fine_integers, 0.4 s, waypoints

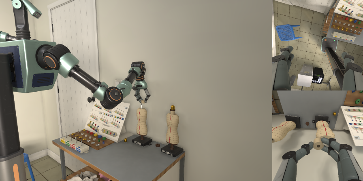R 558 -437 324, 25 -2 -97, 8 100 0, 17, tips 0 -17 145, 12 18 146, -12 16 146. L 314 326 488, 0 0 -100, 0 -100 0, 126, tips 0 75 145, 12 -74 147, -12 -74 147. Base. Camera -498 -995 591, 85 50 -16, 50 -87 -2
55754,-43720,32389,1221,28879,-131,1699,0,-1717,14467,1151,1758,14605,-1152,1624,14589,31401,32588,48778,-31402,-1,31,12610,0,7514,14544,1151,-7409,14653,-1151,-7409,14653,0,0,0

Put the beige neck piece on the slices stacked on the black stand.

59070,-40120,32543,1235,28951,-21,262,0,-794,14125,1151,971,14343,-1152,943,14353,31403,32580,48778,-31414,-1,16,12610,0,7515,14544,1151,-7409,14653,-1151,-7409,14653,-42,-33,-2
